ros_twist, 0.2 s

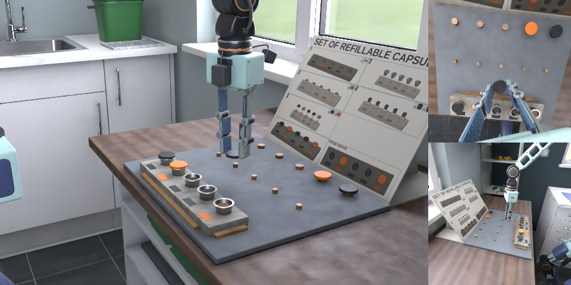R 508 -84 97, 1 0 -100, 25 -97 0, 34. Camera -34 -797 424, 53 77 -34, 82 -57 0

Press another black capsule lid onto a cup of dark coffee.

twist: {linear: {x: -0.222, y: 0.024, z: -0.007}, angular: {x: 0.00, y: 0.00, z: 0.00}}
gripper: {position: 0.025}
